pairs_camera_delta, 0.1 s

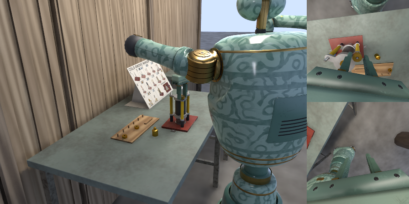R 609 -231 1444, 4 94 35, 89 -19 41, 48. L 149 -31 1366, 4 94 35, -70 27 -66, 35. Base. Camera 654, -4 -93 -36

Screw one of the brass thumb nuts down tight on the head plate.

R: position x=+0 y=+0 z=+0 | L: position x=+1 y=-1 z=+0 rotation rx=+0.0 ry=-0.5 rz=-0.2 | base forward=+0 left=+0 turn_left=+0.0
